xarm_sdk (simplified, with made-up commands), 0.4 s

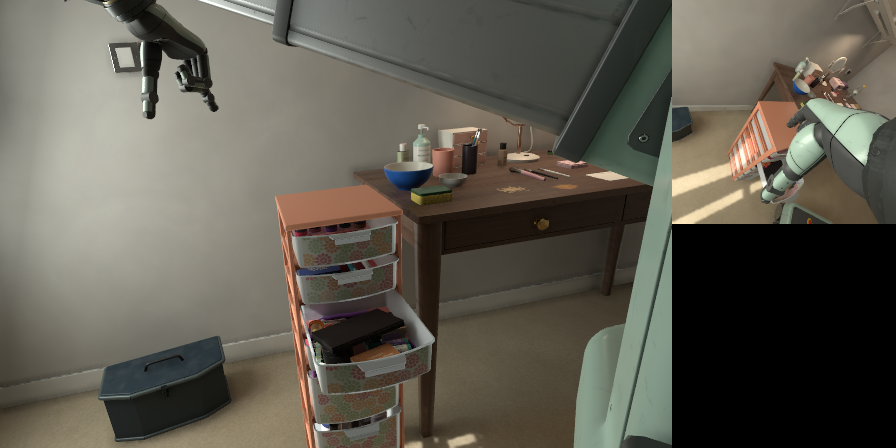R 133 774 477, 0 0 -100, 100 0 0, 72, tips 15 -12 123, 15 105 124, 6 43 74, -10 40 66. Camera -271 243 488, 79 52 -33, 53 -85 -7
arm.set_servo_cartesian([133.1, 774.0, 477.5, 179.9, 0.1, 90.1])
arm.set_gripper_position(635)
arm.move_thumb(15.1, -12.3, 123.0)
arm.move_index(15.5, 105.5, 123.8)
arm.move_middle(5.9, 43.4, 74.0)
arm.move_ring(-10.2, 40.0, 66.1)

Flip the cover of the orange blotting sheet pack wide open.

arm.set_servo_cartesian([138.8, 752.2, 466.3, 179.8, 0.2, 100.0])
arm.set_gripper_position(582)
arm.move_thumb(15.1, -6.2, 124.5)
arm.move_index(15.5, 99.8, 125.4)
arm.move_middle(5.9, 43.4, 73.9)
arm.move_ring(-10.2, 40.0, 66.0)
